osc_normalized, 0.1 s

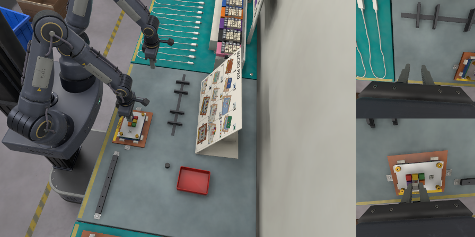R 338 8 875, 0 -1 -100, 0 -100 1, 17. L 386 300 926, 0 0 -100, 0 -100 0, 30. Base. Camera 636 -608 1912, -7 53 -85, 99 16 2

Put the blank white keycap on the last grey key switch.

[0.000, -0.004, -0.030, 0.006, -0.001, 0.000, 0.77, 0.000, 0.000, 0.000, 0.000, 0.000, 0.000, 0.45, 0.000, 0.000, 0.000]
